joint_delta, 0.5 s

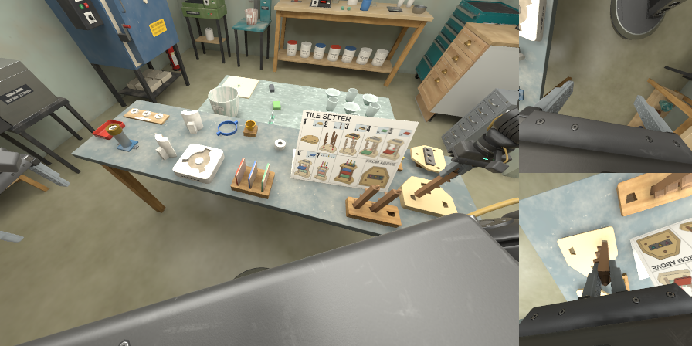R joints 13 105 -36 88 -68 15 116, 285 -725 193, 1 0 -100, 53 85 1, 16. L joints 147 55 -132 132 -76 27 -132, 380 380 345, 0 0 -100, -94 35 0, 110. Torso joints 806. Base. Camera 120 -19 671, 56 -15 -81, -25 -97 0

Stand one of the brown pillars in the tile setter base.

R503496488504509493502493 L500500500500500500501500 B500500500
